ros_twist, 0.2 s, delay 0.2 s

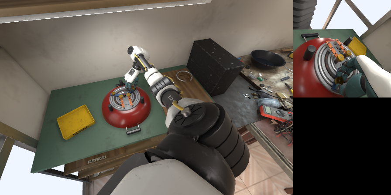R 471 -449 130, 1 1 -100, 12 99 1, 14, tips 14 32 124, 25 62 125, 5 61 124, -10 43 56, -22 42 51. Base. Head -51 51. Camera 41 -66 732, 40 -49 -78, -78 -63 0

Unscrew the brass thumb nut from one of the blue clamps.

twist: {linear: {x: 0.000, y: 0.000, z: 0.003}, angular: {x: -0.01, y: 0.00, z: -0.07}}
gripper: {position: 0.000}
thumb: {thumb_x: 0.000, thumb_y: -0.024, thumb_z: 0.011}
index: {index_x: 0.001, index_y: 0.013, index_z: 0.005}
middle: {middle_x: 0.000, middle_y: 0.012, middle_z: 0.005}
ring: {ring_x: 0.000, ring_y: 0.000, ring_z: 0.000}
little: {little_x: 0.000, little_y: 0.000, little_z: 0.000}
cmd_vel: {linear: {x: 0.000, y: 0.000}, angular: {z: 0.00}}
head: {pan: 0.00, tilt: 0.00}
